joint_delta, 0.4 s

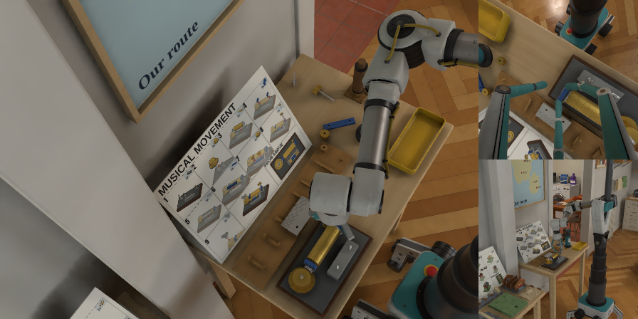R joints 77 -2 -104 111 77 -95 20, 342 135 874, 2 -22 -98, -7 97 -22, 41, tips 0 -33 199, 20 12 200, -20 13 200. Torso joints 427. Base. Camera 124 563 2134, 37 -29 -88, -77 -63 -12

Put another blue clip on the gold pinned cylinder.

R496500496497495503498485t500500500i488499497m511499497
